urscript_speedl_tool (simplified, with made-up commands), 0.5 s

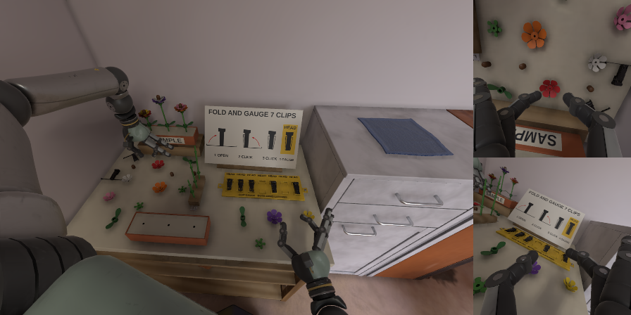R 171 524 256, -17 -2 99, 87 -48 14, 44, tips 0 -32 145, 23 103 129, 0 30 147, -23 103 129. L -374 530 564, 6 100 -2, -100 6 -1, 34, tips 0 27 145, 23 -101 131, 0 -25 147, -23 -101 131. Base. Head 23 44. Camera 1416, 0 70 72, 100 0 0

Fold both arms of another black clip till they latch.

right: speedl(in_tool([0.000, 0.000, 0.000, 0.00, 0.00, 0.00]), a=5)
right: rq_move(166)
right: set_thumb([0.000, 0.000, 0.000])
right: set_index([0.000, 0.000, 0.000])
right: set_middle([0.000, 0.000, 0.000])
right: set_ring([0.000, 0.000, 0.000])
left: speedl(in_tool([0.001, 0.244, 0.066, 0.00, -0.01, 0.00]), a=5)
left: rq_move(186)
left: set_thumb([0.000, 0.000, 0.000])
left: set_index([0.000, 0.000, 0.000])
left: set_middle([0.000, 0.000, 0.000])
left: set_ring([0.000, 0.000, 0.000])
set_base([0.000, 0.000, 0.000])
set_head([0.00, 0.00])
